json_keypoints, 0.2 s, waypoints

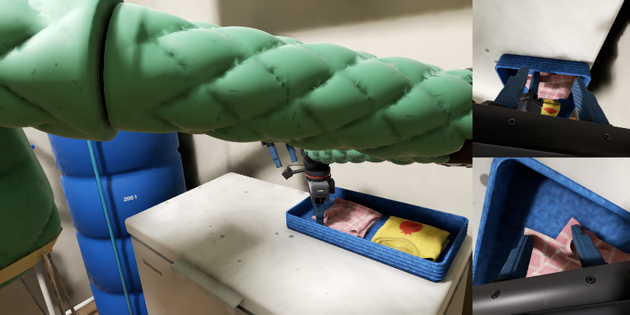R 796 -188 27, -1 0 -100, 78 62 -1, 54. L 872 -28 147, -8 -41 -91, 99 -17 -1, 60. Base. Camera 54 -635 504, 66 68 -31, 69 -72 -10
{"right": {"points": [796.7, -188.1, 146.5, 766.9, -211.3, 26.8, 824.6, -165.5, 26.2]}, "left": {"points": [881.0, 21.6, 255.6, 911.0, -34.5, 146.3, 832.2, -21.0, 147.0]}, "base": [0.0, 0.0, 0.000]}

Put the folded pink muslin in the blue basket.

{"right": {"points": [796.0, -187.7, 141.7, 766.3, -210.8, 22.0, 823.9, -165.0, 21.5]}, "left": {"points": [879.7, 22.0, 255.4, 910.3, -35.1, 146.7, 831.5, -21.5, 146.8]}}
